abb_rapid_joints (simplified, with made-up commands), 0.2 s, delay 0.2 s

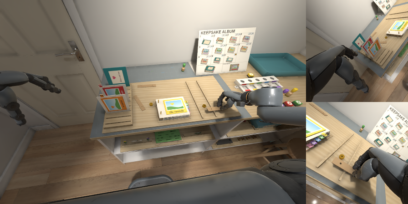R joints 21 117 -69 121 27 -3 81, 446 -441 54, -1 12 -99, 100 2 0, 6, tips 16 34 124, 24 55 125, 6 60 125, -13 42 56. L joints 67 146 -64 136 -48 46 164, 372 294 307, 0 1 -100, -94 34 0, 96, tips 17 13 122, 29 -106 123, 6 -107 125, -18 -107 121. Torso joints 675. Base. Head -8 52. Camera 125 -11 573, 61 -9 -79, -14 -99 0
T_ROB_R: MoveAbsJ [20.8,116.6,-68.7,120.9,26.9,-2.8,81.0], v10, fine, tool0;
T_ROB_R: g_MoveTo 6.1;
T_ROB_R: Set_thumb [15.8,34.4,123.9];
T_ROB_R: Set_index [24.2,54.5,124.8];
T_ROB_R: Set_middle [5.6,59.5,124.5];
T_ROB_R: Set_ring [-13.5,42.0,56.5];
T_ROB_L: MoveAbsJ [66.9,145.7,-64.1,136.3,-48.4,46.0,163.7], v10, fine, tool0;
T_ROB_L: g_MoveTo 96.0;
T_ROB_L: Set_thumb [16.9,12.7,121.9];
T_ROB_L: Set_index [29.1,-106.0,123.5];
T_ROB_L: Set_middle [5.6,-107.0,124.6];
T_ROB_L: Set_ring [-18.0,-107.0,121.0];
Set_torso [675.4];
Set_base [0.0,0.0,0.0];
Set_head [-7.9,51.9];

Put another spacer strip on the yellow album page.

T_ROB_R: MoveAbsJ [19.0,116.8,-65.7,122.0,34.6,-3.5,73.5], v60, fine, tool0;
T_ROB_R: g_MoveTo 0.0;
T_ROB_R: Set_thumb [18.3,46.1,120.5];
T_ROB_R: Set_index [24.1,48.1,122.5];
T_ROB_R: Set_middle [5.6,55.7,122.9];
T_ROB_R: Set_ring [-13.4,42.1,56.4];
T_ROB_L: Set_thumb [16.8,12.6,122.0];
T_ROB_L: Set_middle [5.6,-106.9,124.6];
